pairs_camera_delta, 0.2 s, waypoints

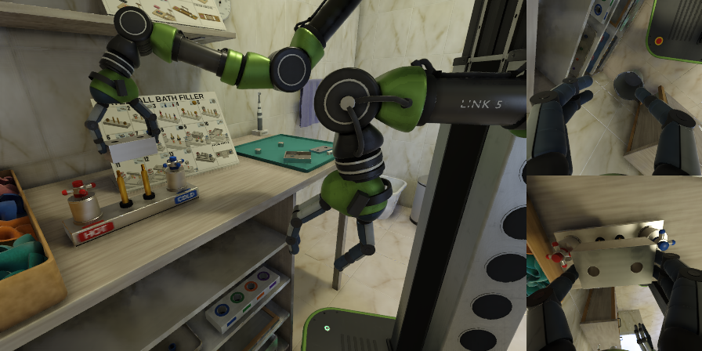R -310 -78 578, 5 92 38, 69 -31 66, 94, tips 0 -55 145, 12 56 146, -12 56 147. L 89 122 403, -34 84 42, 91 40 -6, 60, tips 0 39 145, 12 -38 146, -12 -38 146. Base. Camera 314, -2 -93 -36

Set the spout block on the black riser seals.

R: position x=-7 y=+16 z=+0 rotation rx=-0.4 ry=-1.1 rz=+0.1 grip=-15 thumb thumb_x=+0 thumb_y=+32 thumb_z=-2 index index_x=+0 index_y=-26 index_z=+0 middle middle_x=+0 middle_y=-25 middle_z=+0 | L: position x=+0 y=+0 z=+0 rotation rx=-0.1 ry=+0.0 rz=+0.1 grip=+1 thumb thumb_x=+0 thumb_y=+0 thumb_z=+0 index index_x=+0 index_y=-1 index_z=+0 middle middle_x=+0 middle_y=-1 middle_z=+0 | base forward=+0 left=+0 turn_left=+0.0
